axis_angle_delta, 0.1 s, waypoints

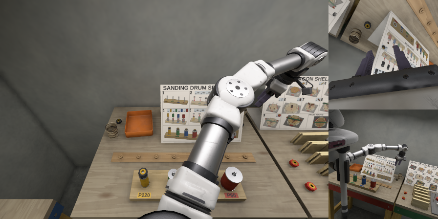R 761 -425 240, 15 22 -96, -81 58 1, 47. Base. Head 0 41. Camera 255 0 632, 75 0 -66, 0 -100 0

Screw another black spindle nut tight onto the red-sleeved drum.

position: -0.1 0.0 0.1; rotation: -0.21 -0.93 -0.30 0.1
base: 6.5 -1.9 0.0
head: -0.7 0.1
